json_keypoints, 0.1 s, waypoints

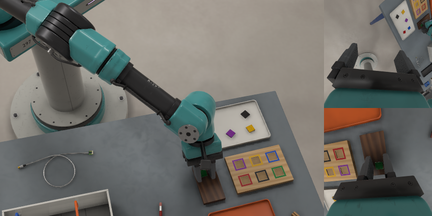R 871 -92 832, 46 -24 -86, -48 -88 -1, 27. L 603 284 1077, 42 -11 -90, 21 -95 22, 94. Camera 1207 -589 2094, -38 37 -85, 69 73 1
{"right": {"points": [815.7, -62.7, 935.1, 881.9, -71.0, 832.6, 859.6, -112.2, 832.3]}, "left": {"points": [552.7, 297.5, 1185.1, 614.7, 229.7, 1089.1, 590.5, 338.3, 1064.4]}}

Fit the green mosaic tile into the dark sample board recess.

{"right": {"points": [815.7, -62.7, 940.8, 881.9, -71.0, 838.4, 859.7, -112.1, 838.0]}}
